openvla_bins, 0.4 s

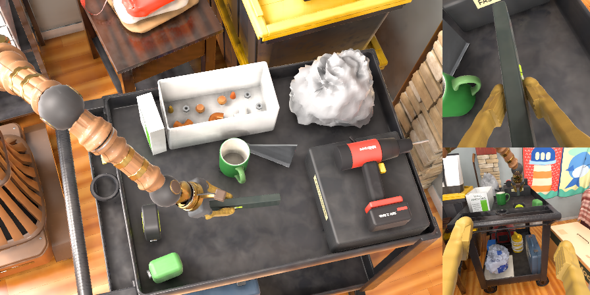R -768 176 1476, 99 -8 14, 9 99 -7, 100. L 13 141 1627, 66 20 72, 14 91 -39, 19. Camera 2438, 4 -39 -92

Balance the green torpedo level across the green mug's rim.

128 128 128 128 128 127 255 129 56 138 126 140 158 0
